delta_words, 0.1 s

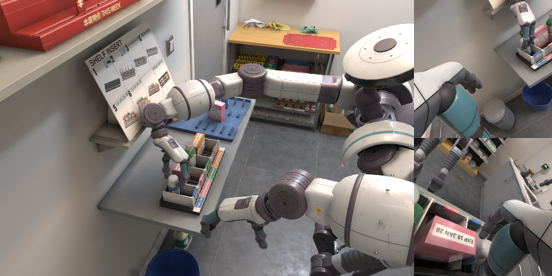R -126 856 875, -14 96 -22, 81 -1 -58, 46, tips 21 25 153, 30 91 154, 5 91 155. L 75 710 512, 0 100 0, 95 0 -33, 119, tips 22 14 152, 30 -130 154, 6 -130 154. Base. Camera 972, 0 61 80, 100 0 0

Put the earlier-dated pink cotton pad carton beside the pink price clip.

R up 26 close 1t500500500i500500500m501499500 B500500500
